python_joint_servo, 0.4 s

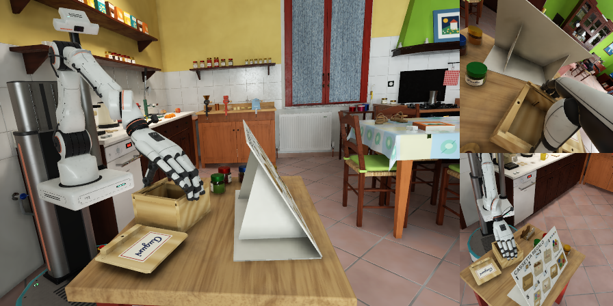R joints 10 13 109 14 27 -37, 669 -57 846, -1 0 -100, 100 6 -1, 136, tips 3 -16 172, 31 171 165, 5 169 170, -20 169 163, -42 173 124. Torso joints 366. Base. Camera 1223 -592 1122, -52 82 -23, 85 52 -6
arm.servo_j([0.178, 0.224, 1.905, 0.245, 0.474, -0.653])
arm.gripper.move(0.136)
arm.move_thumb(0.003, -0.016, 0.172)
arm.move_index(0.031, 0.171, 0.165)
arm.move_middle(0.005, 0.169, 0.170)
arm.move_ring(-0.020, 0.169, 0.163)
arm.move_little(-0.042, 0.173, 0.124)
torso.move(0.366)
base.move(0.000, 0.000, 0.000)

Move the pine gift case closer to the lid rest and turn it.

arm.servo_j([0.198, 0.238, 1.895, 0.332, 0.499, -0.793])
arm.move_thumb(0.001, 0.004, 0.176)
arm.move_index(0.031, 0.166, 0.168)
arm.move_middle(0.005, 0.161, 0.172)
arm.move_ring(-0.019, 0.160, 0.166)
arm.move_little(-0.041, 0.173, 0.125)
